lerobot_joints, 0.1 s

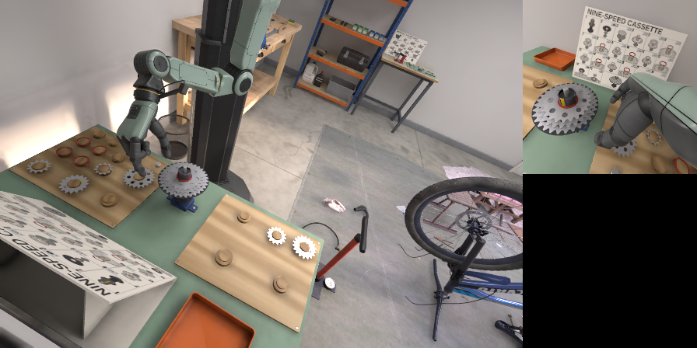R joints 70 0 110 29 -80 -8, 367 -377 116, 30 25 -92, 62 -78 -1, 51, tips 20 8 149, 20 104 150, 8 52 89, -13 48 79. Torso joints 754. Base. Camera 900 -448 637, -56 48 -68, 43 87 26
{"j1.pos": 70.0, "j2.pos": 0.2, "j3.pos": 110.4, "j4.pos": 29.4, "j5.pos": -80.0, "j6.pos": -7.8, "grip.pos": 45, "thumb_x.pos": 19.8, "thumb_y.pos": 7.8, "thumb_z.pos": 148.7, "index_x.pos": 19.7, "index_y.pos": 104.1, "index_z.pos": 150.1, "middle_x.pos": 7.9, "middle_y.pos": 52.5, "middle_z.pos": 89.4, "ring_x.pos": -13.3, "ring_y.pos": 48.5, "ring_z.pos": 79.3, "t1.pos": 754.5, "forward.pos": 0.0, "left.pos": 0.0, "turn_left.pos": 0.0}

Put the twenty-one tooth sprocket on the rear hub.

{"j1.pos": 71.2, "j2.pos": -1.5, "j3.pos": 108.2, "j4.pos": 22.9, "j5.pos": -73.0, "j6.pos": -6.1, "grip.pos": 43, "thumb_x.pos": 18.8, "thumb_y.pos": 7.8, "thumb_z.pos": 148.7, "index_x.pos": 19.7, "index_y.pos": 105.1, "index_z.pos": 150.1, "middle_x.pos": 7.9, "middle_y.pos": 52.5, "middle_z.pos": 89.4, "ring_x.pos": -13.3, "ring_y.pos": 48.5, "ring_z.pos": 79.4, "t1.pos": 754.5, "forward.pos": 0.1, "left.pos": 0.0, "turn_left.pos": 0.0}
